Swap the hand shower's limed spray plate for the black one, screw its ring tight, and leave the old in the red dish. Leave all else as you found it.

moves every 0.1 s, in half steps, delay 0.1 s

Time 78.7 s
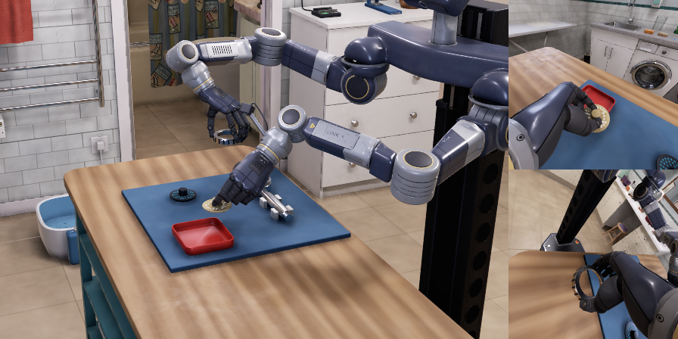C523 R482680737500600500596500472069t515507625i521591625m504590626r488586622l473586610e511634791 L479684640438577515523500597007t515468624i515438625m506455563r490458556l478459551e583659618

L480520448499492502500e498506503
L488514467499494502500
L493506477
L498502492
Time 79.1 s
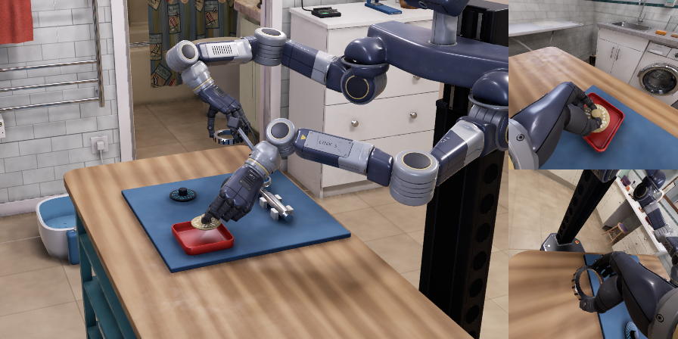C523 R482680737500600500596500472069t515507625i521591625m504590626r488586622l473586610e511634791 L475688630437577511517500599007t515468624i515438625m506455563r490458556l478459551e583660619

L502500497
hold
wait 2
L489504495
L476514490
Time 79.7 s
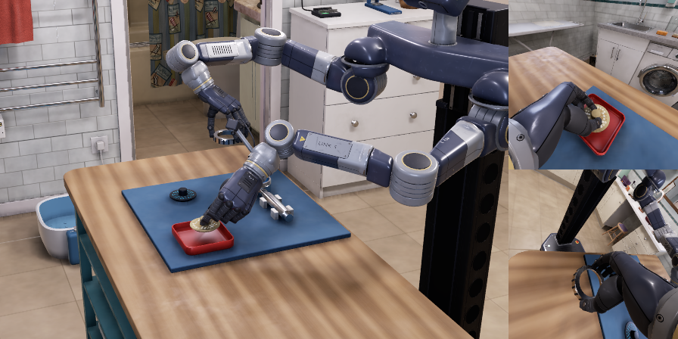C523 R482680737500600500596500472069t515507625i521591625m504590626r488586622l473586610e511634791 L474689629437577511517500599007t515468624i515438625m506455563r490458556l478459551e583660619

L484524492
L497528498
L503520499
L504510500
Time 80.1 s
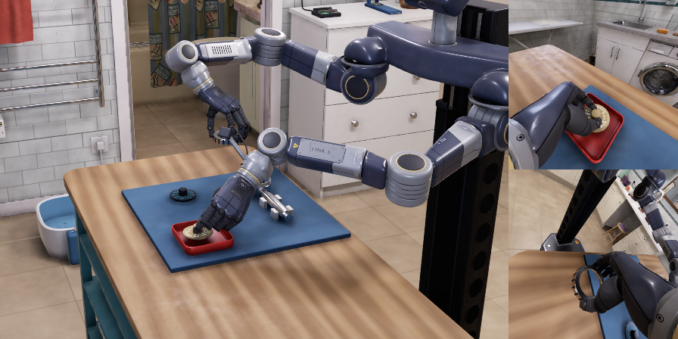C523 R482681737500600500596500472069t515507625i521591625m504590626r488586622l473586610e511634791 L471694628437577511517500599007t515468624i515438625m506455563r490458556l478459551e581662622

L504506500
hold
hold
hold
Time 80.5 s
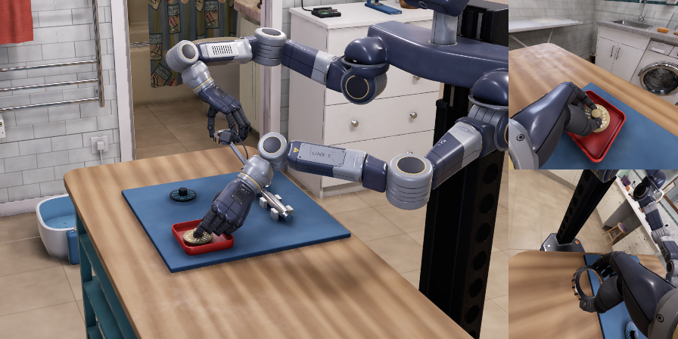C523 R482680737500600500596500472069t515507625i521591625m504590626r488586622l473586610e511634791 L471695628437577511517500599007t515468624i515438625m506455563r490458556l478459551e581664622

Lt501495499i501505499
L503498499t499500500i500501500
L503496499t500501500i500499500
Lt500503500i500497500
L503492499t500503500i500496500
L503486499t500508500i500492500m500500502r500501502l500501501
L503472499t500513500i500488500m500500504r500501506l501502505
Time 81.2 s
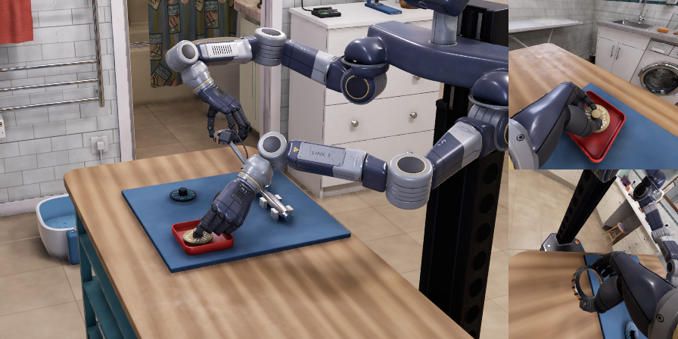C523 R482680737500600500596500472069t515507625i521591625m504590626r488586622l473586610e511634791 L471695628437577511517500599012t515472625i515435625m506455563r490458556l478459551e581663622

L501458505m500500506r500501505l500501504e495476501
L495456535502506504500i500494500m500500506l501502504e489474507
L491468565503512507500m500500506r500500502l501501504
L488484582504514509500m500501505r500500502l501500504
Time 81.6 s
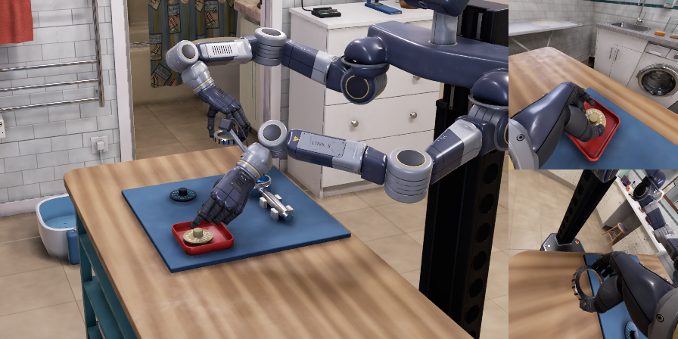C523 R482680737500600500596500472069t515507625i521591625m504590626r488586622l473586610e511634791 L470687631436576512518500598029t515484625i515423625m506455569r490459561l478460555e580659622

L487496586504514509500r500500502
L486500588504516509500r500500502e482506526
L486498588504516509500r500500502l500500501e484504526
L486500588504516509500r500500502e481506531
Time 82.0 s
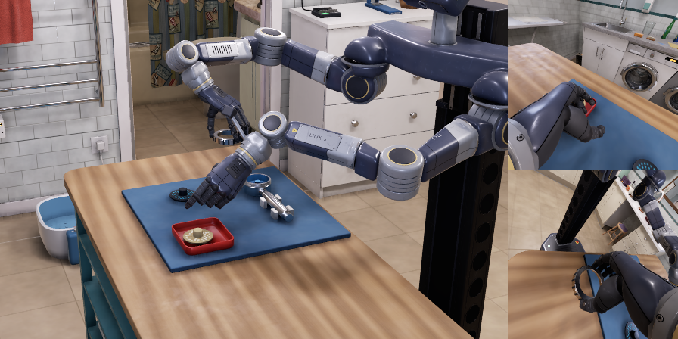C523 R482681737500600500596500472069t515507625i521591625m504590626r488586622l473586610e511634791 L466686650433571521529499596030t515485625i515422625m506456574r490459564l479461559e577660627

L486502588504516509500e482510533
L488508582502514508500e480510537
L489512575502512508500e484510534
L491512565503510507500
